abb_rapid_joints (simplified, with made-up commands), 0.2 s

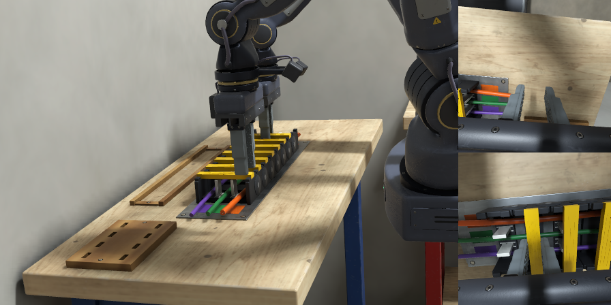R joints -24 35 -15 104 -15 48 23, 451 -136 59, 0 0 -100, 1 100 0, 17. L joints 20 8 8 114 -25 57 2, 366 322 120, 0 0 -100, 1 100 0, 29. Torso joints 504. Base. Camera 42 1360 421, 31 -92 -25, -95 -30 -8
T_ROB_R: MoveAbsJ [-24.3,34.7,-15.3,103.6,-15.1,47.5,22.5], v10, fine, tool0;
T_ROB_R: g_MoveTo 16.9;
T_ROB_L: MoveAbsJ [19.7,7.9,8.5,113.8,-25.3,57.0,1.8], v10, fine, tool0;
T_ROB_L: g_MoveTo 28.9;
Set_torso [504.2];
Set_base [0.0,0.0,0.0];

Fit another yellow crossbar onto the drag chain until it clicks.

T_ROB_R: MoveAbsJ [-24.5,34.4,-15.3,103.5,-15.1,48.1,22.6], v10, fine, tool0;
T_ROB_R: g_MoveTo 0.0;
T_ROB_L: MoveAbsJ [19.7,7.7,8.5,113.8,-25.2,57.1,1.7], v10, fine, tool0;
Set_base [-0.1,0.2,0.0];
